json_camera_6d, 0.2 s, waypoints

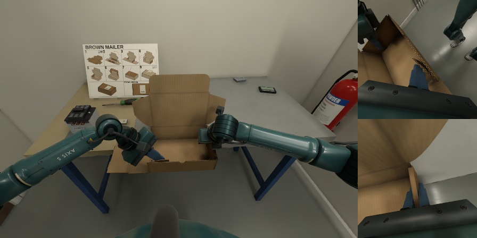R 120 88 614, -3 30 95, 100 -3 4, 9. L -64 139 528, 61 57 55, -63 77 -10, 0. Base. Head -4 41. Camera 1353, 0 -76 -65
{"right": {"position": [0.120, 0.088, 0.614], "rotation": [-0.042, -0.953, 0.300, 0.999, -0.030, 0.045], "gripper": 0.009}, "left": {"position": [-0.064, 0.139, 0.528], "rotation": [0.485, 0.285, -0.827, -0.625, 0.774, -0.101], "gripper": 0.000}, "base": [0.000, 0.000, 0.000], "head": [-0.069, 0.715]}

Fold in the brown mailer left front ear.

{"right": {"position": [0.120, 0.092, 0.618], "rotation": [-0.032, -0.948, 0.316, 0.999, -0.020, 0.041], "gripper": 0.000}, "left": {"position": [-0.071, 0.134, 0.534], "rotation": [0.485, 0.283, -0.827, -0.625, 0.774, -0.102], "gripper": 0.000}, "base": [0.000, 0.000, 0.000], "head": [-0.070, 0.714]}
